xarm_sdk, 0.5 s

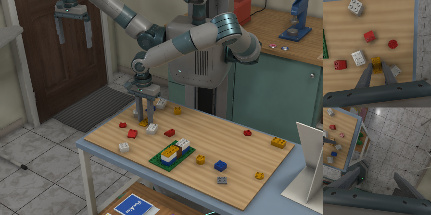R 421 -432 270, 0 0 -100, 0 -100 0, 128. L 525 -62 24, 0 0 -100, -15 -99 0, 37. Base. Camera 1887 648 1009, -78 -36 -52, -41 91 -3
right.set_servo_cartesian([420.9, -432.4, 269.7, -179.9, 0.1, 0.0])
right.set_gripper_position(850)
left.set_servo_cartesian([524.7, -61.8, 23.6, -179.8, 0.1, -8.7])
left.set_gripper_position(244)
base.move(0.0, 0.0, 0.0)

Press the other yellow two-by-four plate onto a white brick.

right.set_servo_cartesian([420.5, -432.2, 269.9, -179.9, 0.2, 0.0])
left.set_servo_cartesian([524.6, -61.0, 21.8, -179.9, 0.0, -8.8])
left.set_gripper_position(217)
base.move(0.0, 0.1, 0.0)
